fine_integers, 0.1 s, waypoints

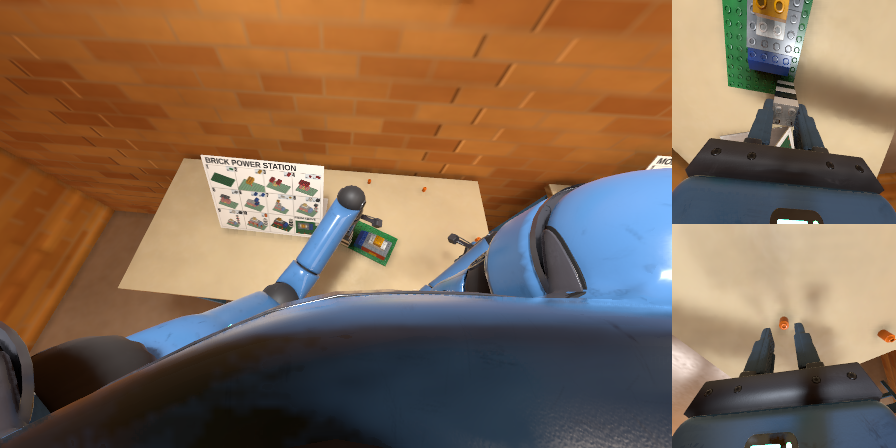R 201 -484 796, 0 0 -100, 75 -66 0, 30. L 396 -124 845, 0 0 -100, -76 66 0, 30. Base. Camera 90 -14 1582, 42 -9 -90, -22 -98 0
20062,-48443,79646,-28615,-12955,-48,3042,39643,-12427,84486,-13030,28544,-29,3041,0,0,0

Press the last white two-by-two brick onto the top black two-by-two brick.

20117,-48395,79666,-28600,-12997,-33,3042,39652,-12444,83506,-13021,28546,-13,0,7,14,4
